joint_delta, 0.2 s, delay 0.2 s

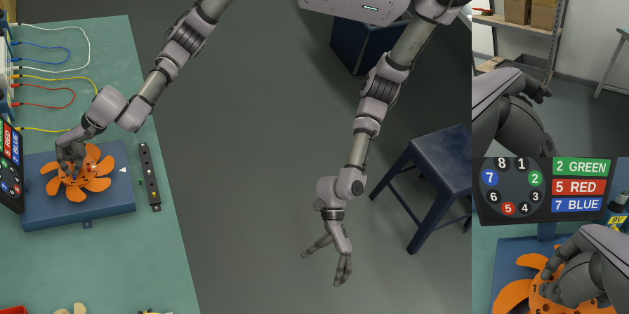R joints 9 31 77 0 -64 100, 516 -583 917, 44 13 -89, 3 -99 -13, 0, tips 15 39 124, 21 57 125, 5 44 74, -11 40 66, -27 37 59. L joints -1 -11 71 117 24 -61, 511 122 751, 63 -32 -71, -49 -87 -4, 96, tips 15 12 123, 26 -105 124, 5 -106 125, -16 -106 122, -40 -102 103. Torso joints 568. Base. Camera 1168 -57 1978, -61 -9 -78, -25 96 8

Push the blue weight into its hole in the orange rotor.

R499497494497507501500t500503500i500495500m500500500r500500500l500500500 B500500500
